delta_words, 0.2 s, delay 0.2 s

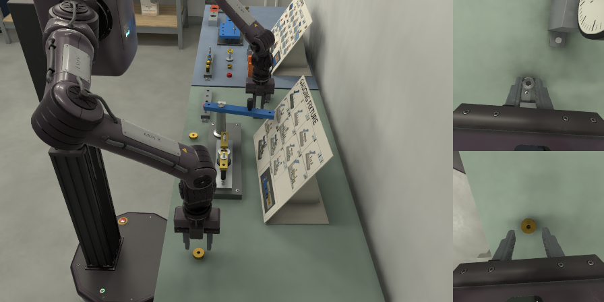R -52 841 629, 0 100 0, 100 0 -2, 46. L 151 871 1338, 0 100 1, 100 0 -2, 21. Base. Camera 1754, 2 64 77, 100 -3 0

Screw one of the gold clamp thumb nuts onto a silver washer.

R left 1 down 9 L up 9 tipaway 0 close 21 B500500500
